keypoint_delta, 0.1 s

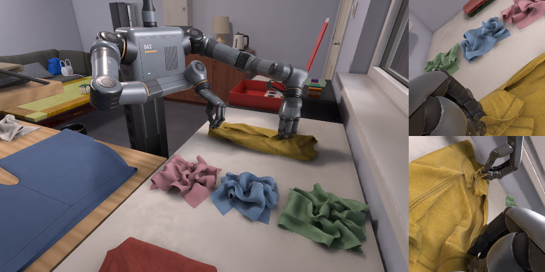R 35 373 804, -14 94 -30, 87 -3 -49, 0, tips 18 43 121, 24 58 125, 6 58 124, -13 52 121. L 288 382 733, -2 100 1, 26 0 97, 0, tips 18 -45 121, 25 -59 125, 6 -56 124, -13 -51 121. Base. Camera 1199, 0 47 88, 100 0 0

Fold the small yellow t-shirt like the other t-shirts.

R509507524494494484494494485t504528485i498479490m500489495r500500500 L509501507502500501500500501t504474485i498524489m500510496r500500500 B500500500
